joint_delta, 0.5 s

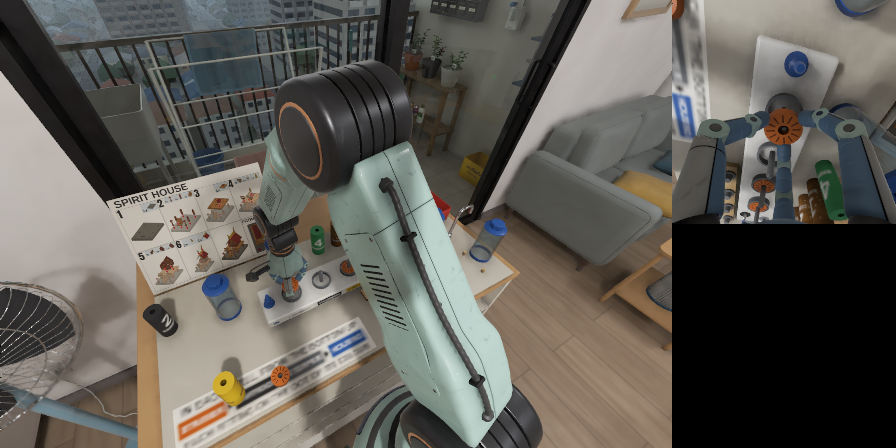R joints -1 29 114 0 31 27, 442 8 100, 0 0 -100, 90 -44 0, 37, tips 0 -27 146, 24 13 146, -23 13 146. Torso joints 305. Base. Camera 35 161 749, 56 -43 -71, -61 -79 0

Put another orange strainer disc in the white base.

R499534501500463501485t500511496i485490493m513490494 B500500500
